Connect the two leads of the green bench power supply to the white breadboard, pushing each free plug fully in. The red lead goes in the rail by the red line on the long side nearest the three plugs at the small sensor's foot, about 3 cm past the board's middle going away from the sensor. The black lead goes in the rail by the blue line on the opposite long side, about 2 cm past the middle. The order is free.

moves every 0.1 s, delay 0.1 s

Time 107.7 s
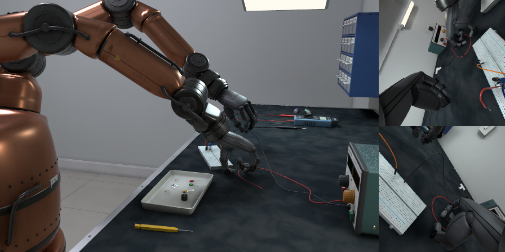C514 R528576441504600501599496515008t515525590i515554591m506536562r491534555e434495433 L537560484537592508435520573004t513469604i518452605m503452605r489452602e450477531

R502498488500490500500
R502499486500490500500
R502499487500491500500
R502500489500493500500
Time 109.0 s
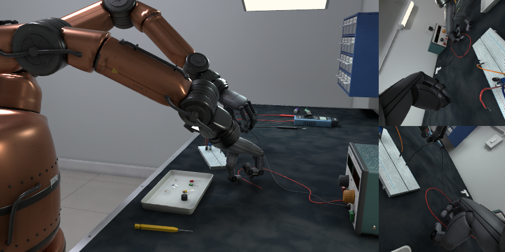C514 R530576432504600502592496538008t515525590i515554591m506536562r491534555e435503420 L537560484537592508435520573004t513469604i518452605m503452605r489452602e450477531

R503502499
R501502500
R500502500
R499502500
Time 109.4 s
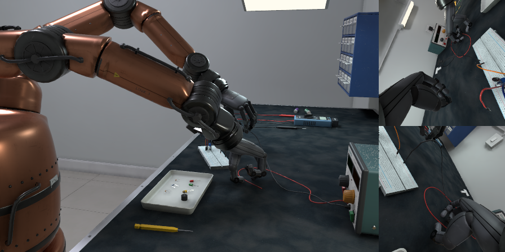C514 R531576432504600502593496538008t515525590i515554591m506536562r491534555e435506421 L537560484537592508435520573004t513469604i518452605m503452605r489452602e450477531

R499502500
hold
R500502500t500499501
hold
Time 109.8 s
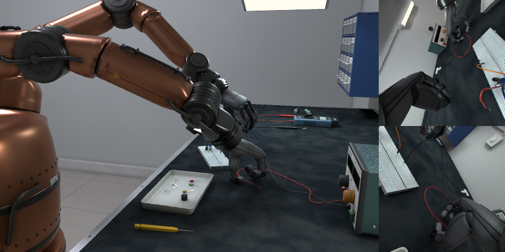C514 R531577432504600502593496538007t515525590i515554591m506536562r491534555e435506420 L537560484537592508435520573004t513469604i518452605m503452605r489452602e450477531

hold
Rt500501501i500498500
R499503500t500504501i500496501
hold
Ri500495500
Ri501495500
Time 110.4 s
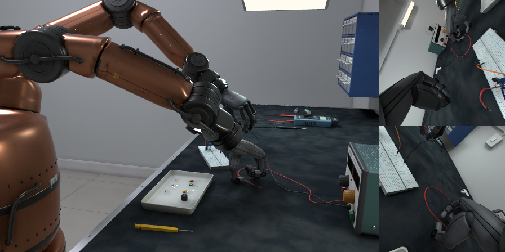C514 R531577432504600502593495538004t515527590i515552592m506536562r491534555e435506420 L537560484537592508435520573004t513469604i518452605m503452605r489452602e450477531

Rt500501500i501495500
Rt500496500i501495500
Ri500496500
Rt500499500i499500500
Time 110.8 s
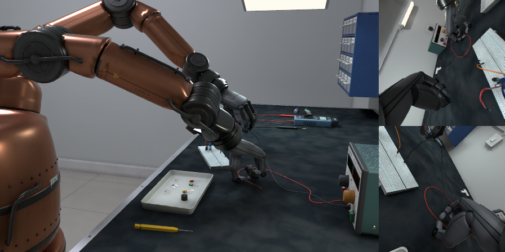C514 R531577432504600502593495538000t515529590i516546591m506536562r491534555e435506420 L537560484537592508435520573004t513469604i518452605m503452605r489452602e450477531

R499503500t500506499i500497498m500500499r500500499
R499504500t501511496i501494495m500500497r500500497
Rt501512495i502491494
Ri502492496m500500497
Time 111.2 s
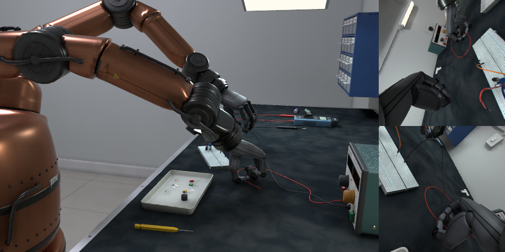C514 R531577432504600502593495538000t515531588i516543589m506536561r491534554e435506420 L537560484537592508435520573004t513469604i518452605m503452605r489452602e450477531

Rt501507498i501496499m500500497r500500498
Rt501504499i500498500r500500498
Rt500501500i499501502m500500498
Rt500502500i499499501r500501499
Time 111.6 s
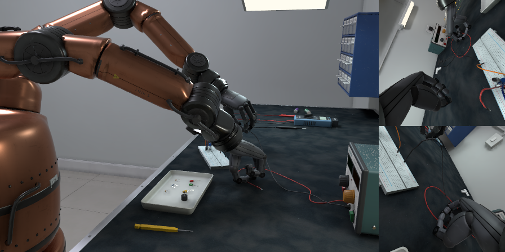C514 R531577431504600502593495538000t515532589i517541589m506537558r491534551e435506420 L537560484537592508435520573004t513469604i518452605m503452605r489452602e450477531

R500504500t500503499i500498500
Rt500502500i500499501m500500501r500501500
R499504500r500500501
hold
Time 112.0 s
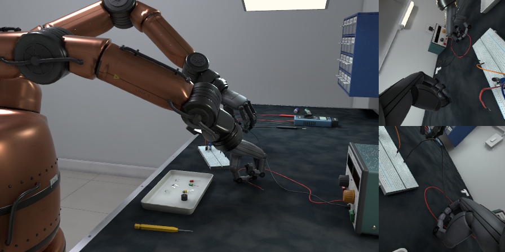C514 R531577432504600502593495538000t515532589i517541589m506537557r491535551e435506421 L537560484537592508435520573004t513469604i518452605m503452605r489452602e450477531

hold
R500500500i500499500
R499500500499499502500t500501500
R499500500t500498500i500503500
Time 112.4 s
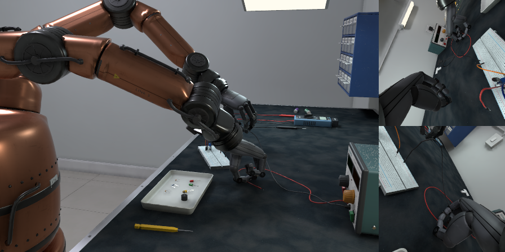C514 R531577432504600502593496538000t514532590i516542590m506537558r491534551e435506421 L537560484537592508435520573004t513469604i518452605m503452605r489452602e450477531

Rt500492501i498513501m500500502r500500502
Rt500493500i498515501r500500503
Rt500493501i498510501m499500504
Rr500500502
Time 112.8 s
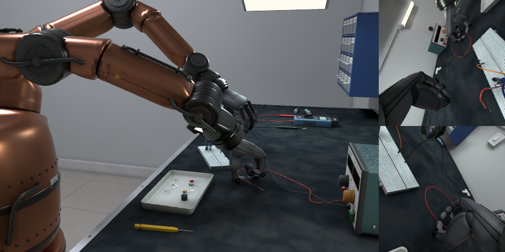C514 R531577432503600501592497538004t514527590i515551591m506536559r491534553e435507421 L537560484537592508435520573004t513469604i518452605m503452605r489452602e450477531

Rt500497502i500499501
Rt500501500i500499500
Rt501504499i501496499m500500499r500500499
Rt501507497i501494497m500500497r500500498
R500501500t501506498i501495498
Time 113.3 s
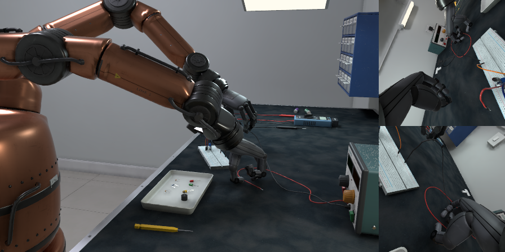C514 R531577432503600501592497538007t514526590i515554591m505536562r491534555e435507421 L537560484537592508435520573004t513469604i518452605m503452605r489452602e450477531

R500501500t499497501i499502501m500500502r500499502
R500501500t499495502m500500502
R500500500t499493503i499505503r500500502
R499500500m500501501
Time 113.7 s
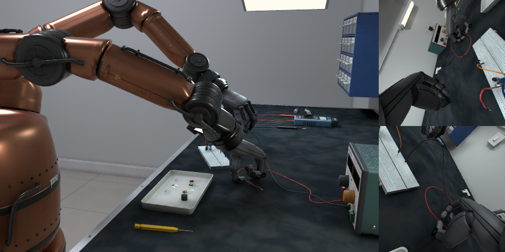C514 R531577432503600501592497538003t515528589i515552590m505536561r491533555e435508421 L537560484537592508435520573004t513469604i518452605m503452605r489452602e450477531

Rt500495502i499503502
Rt500496502m500500501
hold
Rt500503501i500496501
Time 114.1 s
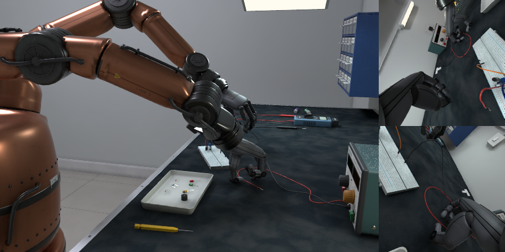C514 R531577432503600501592497538009t514524591i514554592m505536562r491534555e435507421 L537560484537592508435520573004t513469604i518452605m503452605r489452602e450477531

R500503500t500504500
Ri501495500
Rt500503499i501494499
Rt500502500i501494500
hold
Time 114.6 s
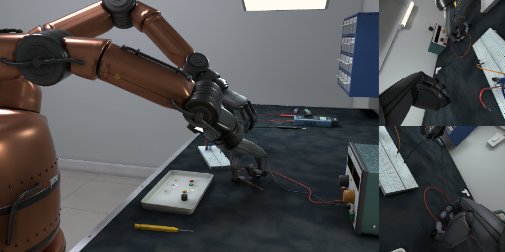C514 R531577432503600501592497538003t514527590i515550592m505536562r491534555e435508421 L537560484537592508435520573004t513469604i518452605m503452605r489452602e450477531

R499503500t500496500i500496500
Rt500499500i500499500
Rt501504498i501496498m500500499r500500499
Rt501510496i501493495m500500497r500500497
Rt502512495i502490494
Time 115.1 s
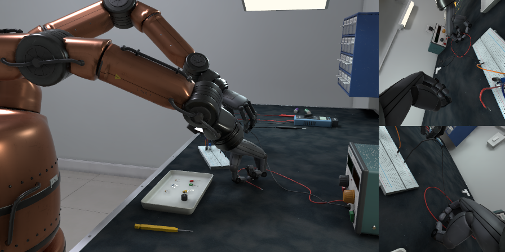C514 R531577432503600501592497538000t514528590i516544591m505536562r491534555e435508421 L537560484537592508435520573004t513469604i518452605m503452605r489452602e450477531

Rt501509496m500500497
R500502500t501507498i501495499m500500497r500500498
Rt500504499i500498500r500500498
R499503500t500502500i500500502m500500498
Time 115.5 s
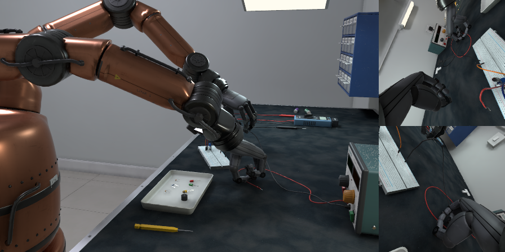C514 R531577432503600501592497538000t515532589i517541589m505536558r491534552e435508421 L537560484537592508435520573004t513469604i518452605m503452605r489452602e450477531

Ri500500501r500501499
Rm500501500
Rm500500501r500500501
hold
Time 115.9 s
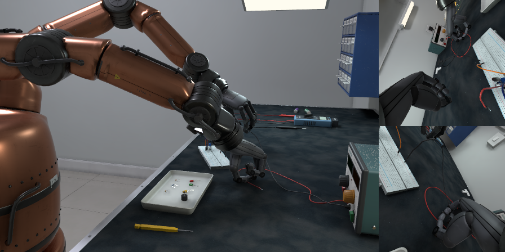C514 R531577432503600501592497538000t515531589i517541589m505536556r491535550e435507421 L537560484537592508435520573004t513469604i518452605m503452605r489452602e450477531

Rm500500501
hold
R500500500t500501500
R500498500
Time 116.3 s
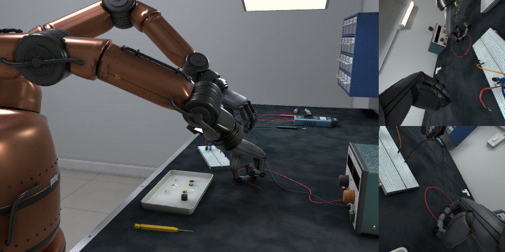C514 R531577432503600501592497538000t515532589i517541589m505537558r491534552e435507421 L537560484537592508435520573004t513469604i518452605m503452605r489452602e450477531

R499498500500501500500t500499500i500501500
R499497499500506500500t500492500i499511500m500500501r500500501
R500496499500511499500t500494501i499511501m500500502r500500502
R500497499500514499500t500495501i498510501m500499503r500500503
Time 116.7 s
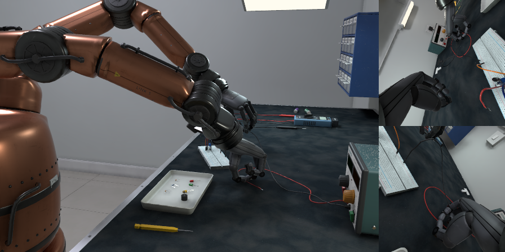C514 R531576431502600501594497535000t515530589i516544590m505537558r491534552e435505422 L537560484537592508435520573004t513469604i518452605m503452605r489452602e450477531

R500498499501513499500i499505501m500500503
Rm500500503r500500502
R501499500500502500500
R500499500
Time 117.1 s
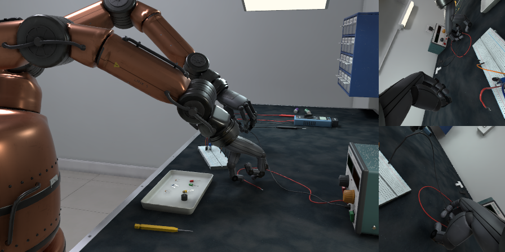C514 R531576431504600501598496519007t515525590i515554591m505536561r491534555e435500425 L537560484537592508435520573004t513469604i518452605m503452605r489452602e450477531

hold
hold
hold
R499501500
R498502500500500499500
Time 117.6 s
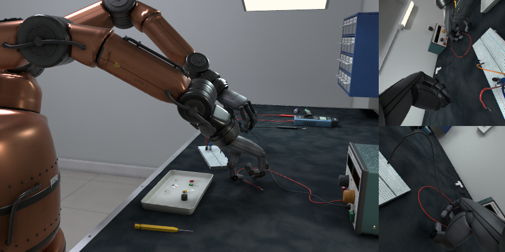C514 R531576431503600501598496519007t515525590i515554591m505536562r491534555e435500425 L537560484537592508435520573004t513469604i518452605m503452605r489452602e450477531

R499502500
R500502499
R499503499
R499503500
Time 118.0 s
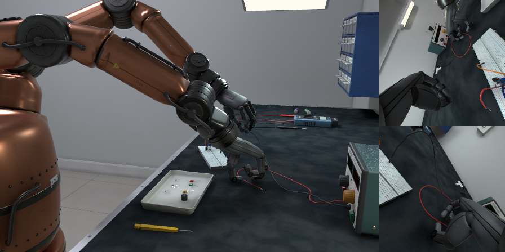C514 R531577431504600501598496519007t515525590i515554591m505536562r491534555e435500425 L537560484537592508435520573004t513469604i518452605m503452605r489452602e450477531

hold
R500503500t500499501
hold
Rt500498501
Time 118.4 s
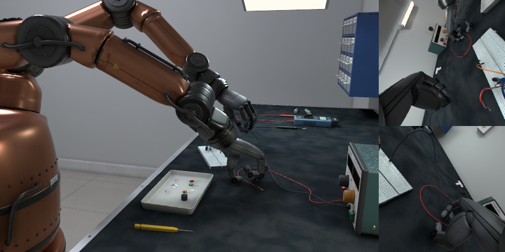C514 R531577431504600501598496519008t515525589i515554591m505536562r491534555e435500425 L537560484537592508435520573004t513469604i518452605m503452605r489452602e450477531

hold
Rt500498502
R499503500
hold
Rt500499502
Rt500504501i500496500
R500504500500500502500
R500505500i500496500
Ri500496500
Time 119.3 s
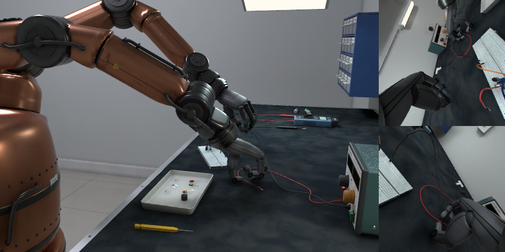C514 R530577431503600501598497519004t515527590i515552591m505536562r491534555e435501425 L537560484538592508435520573004t513469604i518452605m503452605r489452602e450477531

Ri500496501
Rt500496501i500496501
Ri500496501
Ri501496500
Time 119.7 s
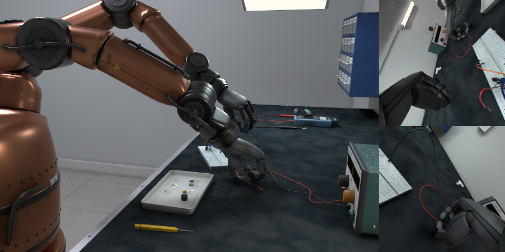C514 R531577431503600501598497519001t515529590i515548591m505536562r491534555e435501425 L537560484537592508435520573004t513469604i518452605m503452605r489452602e450477531

Ri501496500
R498504500t500503499i500498499
Rt501508498i501495497m500500498r500500498
Rt501512495i501492494m500500497
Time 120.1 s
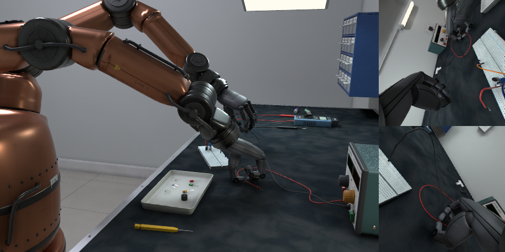C514 R531577431503600501598497519000t515527589i516543591m505536562r491534555e435502425 L537560484537592508435520573004t513469604i518452605m503452605r489452602e450477531

Ri502492495r500500498
Rt501510496i501492496m500500497r500500498
Rm500500497r500500498
Rt501507497i501494497r500500498
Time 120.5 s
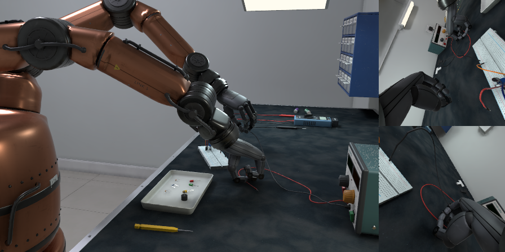C514 R531577431503600501598497519000t515532588i517541589m505536559r491534553e435502425 L537560484537592508435520573004t513469604i518452605m503452605r489452602e450477531

Rt501505499i501496499m500500497r500500498
Rt500502500i500498500r500500498
Rm500501500r500501499
Rt500503500
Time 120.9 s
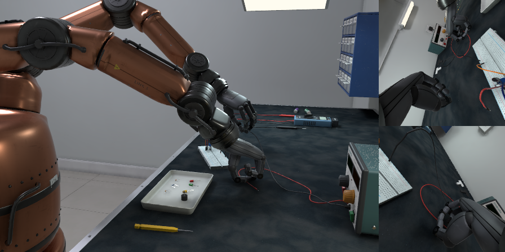C514 R531577431503600501598497519000t515532589i518540589m505536556r491534550e435501425 L537560484537592508435520573004t513469604i518452605m503452605r489452602e450477531

Rt501504499i500497499m500500502r500500501
Rt501505499
Ri501496499
Rt501506498i501496498m500500499r500500499
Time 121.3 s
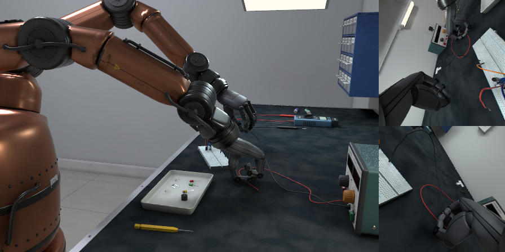C514 R531577431503600501598497519000t514532589i517541590m505537557r491535551e435501425 L537560484537592508435520573004t513469604i518452605m503452605r489452602e450477531

Rt501506498i500495498
Rt501507497i499495497
R500499501t501506498i498496498
R499498501t501500499i498502500m500500503r500500502
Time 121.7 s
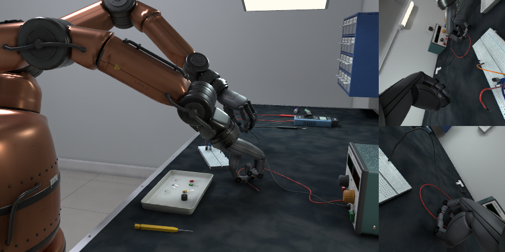C514 R531577431503600501598497519000t514532589i519540589m505537556r491535550e435501425 L537560484537592508435520573004t513469604i518452605m503452605r489452602e450477531

R499498500499500501500t501494501i498510501m500500505r500499505
R500497501499500502500t501492501i497514501m500500505
R500497501499500503500i497512501m500500504r500500504
R500498500r500500502
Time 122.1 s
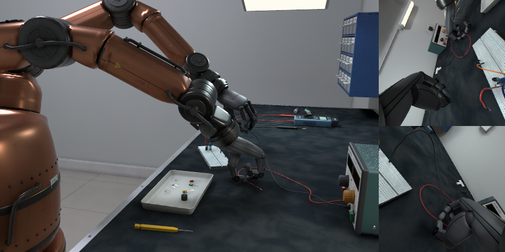C514 R531576431501600500598499519001t515529590i517548591m505536560r491534554e435502426 L537560484537592508435520573004t513469604i518452605m503452605r489452602e450477531

hold
hold
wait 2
R500500500
R500502500
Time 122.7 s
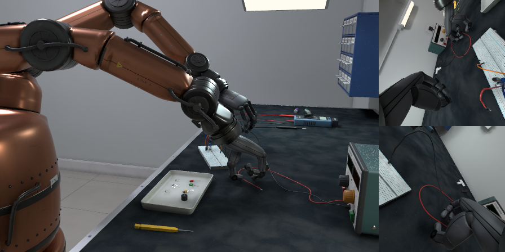C514 R531576431499600499598501519008t515525590i515555591m505536562r491534556e435503426 L537560484537592508435520573004t513469604i518452605m503452605r489452602e450477531

hold
R499502500
hold
R500501500
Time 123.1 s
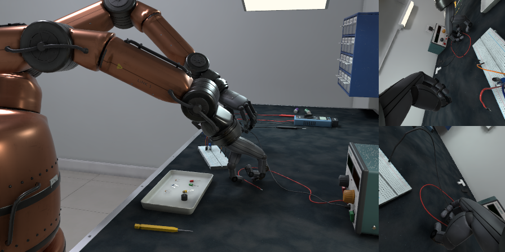C514 R531577431499600499598501519008t515525590i515555591m505536562r491534556e435503426 L537560484537592508435520573004t513469604i518452605m503452605r489452602e450477531

R500502500i500500501
hold
Ri500500501
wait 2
Rt500504500i501496501
Ri500496501
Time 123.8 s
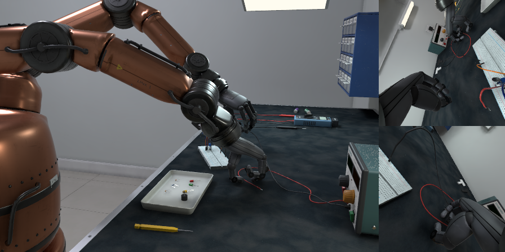C514 R531577431500600500598500519008t515525590i515554591m505536562r491534556e435503426 L537560484537592508435520573004t513469604i518452605m503452605r489452602e450477531

R499503500t500504500i500495500
Ri500495500
hold
R499502500t500502500i501496501
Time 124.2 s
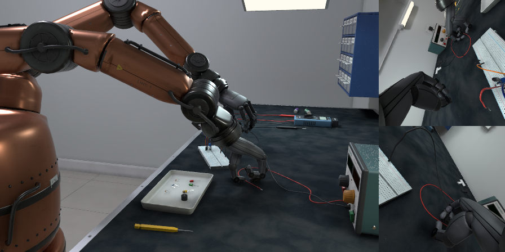C514 R531577431500600500598500519001t515529590i515549591m505536562r491534556e435504426 L537560484537592508435520573004t513469604i518452605m503452605r489452602e450477531

Rt500502500i501496501
Rt500503500
Rt500504500i500497500
Rt500504500
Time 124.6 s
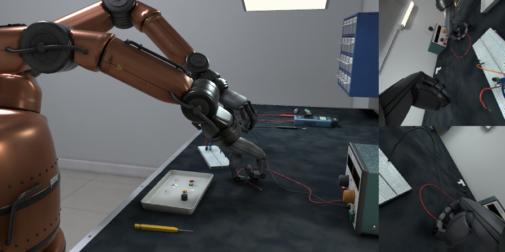C514 R531577431500600500598500519000t515531590i516544591m505536562r491534556e435504426 L537560484537592508435520573004t513469604i518452605m503452605r489452602e450477531

R499503500t500504500
Rt500502500i500500501
R499503500t500501499i500498499m500500499r500500499
Rt501504497i501496497m500500498r500500498
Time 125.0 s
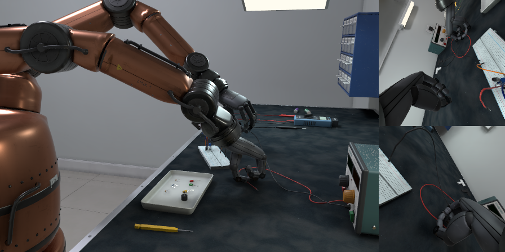C514 R531577431500600500598500519000t515533591i516544592m505536562r491534556e435504426 L537560484537592508435520573004t513469604i518452605m503452605r489452602e450477531

Rt501506496i501494496m500500497r500500497
Ri501495497m500500497
Rm500500497r500500498
R499502500t500505498i501496498m500500497r500500498
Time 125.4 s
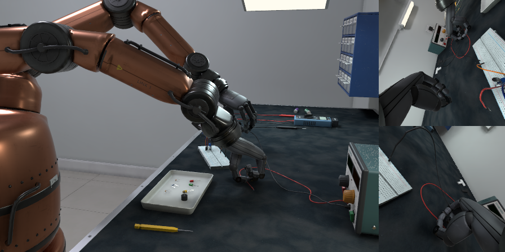C514 R531577431500600500598500519000t515533590i516543591m506537560r492534553e435504426 L537560484537592508435520573004t513469604i518452605m503452605r489452602e450477531

Rr500500498
R499500500m500500497r500500498
R499498500
R499492501501501500500t500503499i500497499m500500498r500501498 L500499500
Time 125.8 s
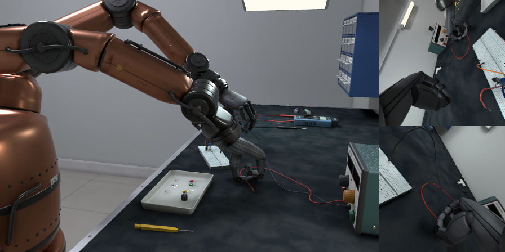C514 R531577431499600500598501519000t515534590i517543591m506537556r492534551e435503426 L537560484537592508435520573004t513469604i518452605m503452605r489452602e450477531

R498485502502501499500 L499497499500501499500
R497482503505503497500t500503498m500501500 L498496499
R496484503510506495500i500496498r500501500 L499497500500501499500
R495487502514508494500t500504498i501496498m500500501 L499497499500501499500
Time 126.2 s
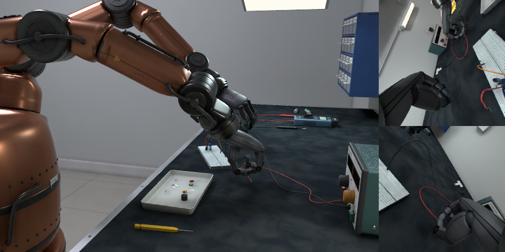C514 R530571432503600505599497515000t515533590i516543591m506537555r491535549e434494424 L537559484538592508436520574004t513469604i518452605m503452605r489452602e450477532

R494489502515509493500r500500501 L499497499500501499500
R493489505515509493500 L499497499500501499500
R492489507515509493500 L499498499500501499500
R492489507515509493500t500505497i500495497r500500499 L499498499
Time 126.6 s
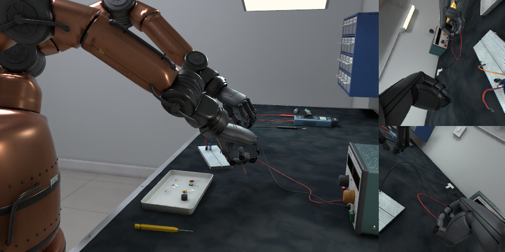C514 R528566435515595526599485499000t515533590i517543591m506537556r492535550e430487412 L537558484540591507437521575004t513469604i518452605m503452605r489452602e449477533

R492490507515509494500t501506497m500501499 L498498499500501499500
R491491508515509494500 L498498499
R491491510515509493500i501494497m500501498r500501498 L499498500500501499500
R491492510515509493500 L499498499
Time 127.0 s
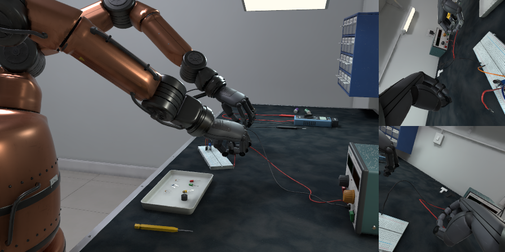C514 R525562438527587541596478484000t515533590i516543591m506537555r492535549e426488400 L536557483541591507438522576004t513469604i518452605m503452605r489452602e449476533

R491493511515509493500 L499498499500501499500
R491493512515509493500 L499498498
R491493512515509493500 L499498499500501499500
R491495512515508492500 L499498499
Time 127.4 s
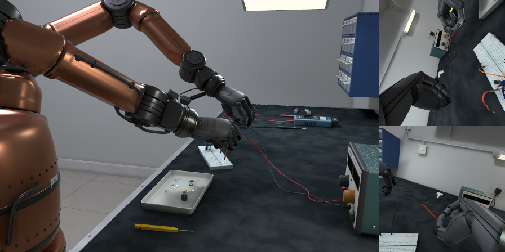C514 R521557444544571555589474463000t515533591i516543592m506538554r491536547e422501385 L536557483542590506440523576004t513469604i518452605m503452605r489452602e449477535

R490496513515508492500 L499499500500501499500
R491496513515509493500 L498499499
R492497513514509493500 L498499499499501499500
R492498513514509493500 L499498498
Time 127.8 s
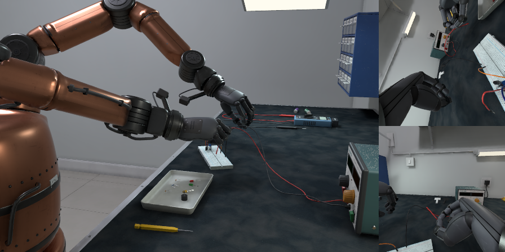C514 R518554449557554562581475448000t515533591i516543592m506538554r491536547e421511382 L535556483543590506441523577004t513469604i518452605m503452605r489452602e449477535

R492499513515509493500 L499499499500501499500
R493500512515509493500e499539508
R494501512515509493500e499538511 L498499499500501499500
R495503512515509492500 L498499498500501499500
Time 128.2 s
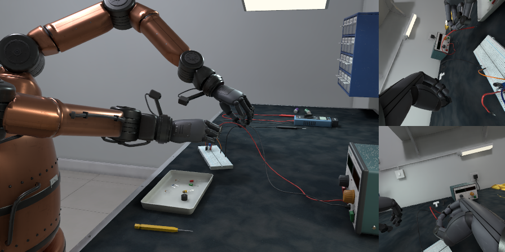C514 R515553454570534563571481432000t515533591i516543592m506538554r491536547e420526383 L535556482545589505442525578004t513469604i518452605m503452605r489452602e448477537

R495505511514509492500 L499499499500501499500
R496506510513508493500 L499499499
R498505508511506495500 L498499499
R499505507507504497500e504507513 L498499499500500499500
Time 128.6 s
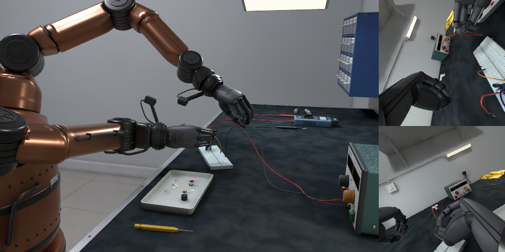C514 R514554458581513558559490420000t515533591i516543592m506538554r491536547e420540390 L535555481546589504444526579004t513469604i518452605m503452605r489452602e448478537

R500506508503502498500e507498511 L499499498
R501506507e506497508 L499500499
R501503503 L499500499
hold
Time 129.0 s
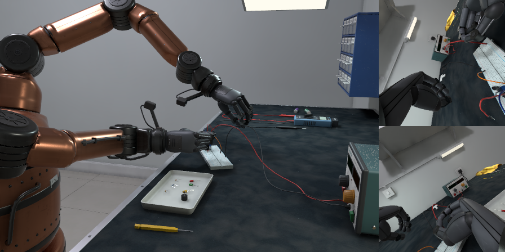C514 R514557462583507555556493417000t515533591i516543592m506538554r491536547e422542395 L534555481547588504444526579004t513469604i518452605m503452605r489452602e448478538

hold
hold
hold
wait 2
R499502502501500498500
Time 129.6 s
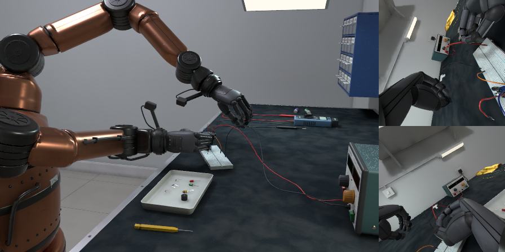C514 R514557462583507555556493417000t515533591i516543592m506538554r491536547e422542395 L534555480547588504444526579004t513469604i518452605m503452605r489452602e448478538

R498504503502500497500
R498506503502500496500
R498506502502500496500e501502504
hold
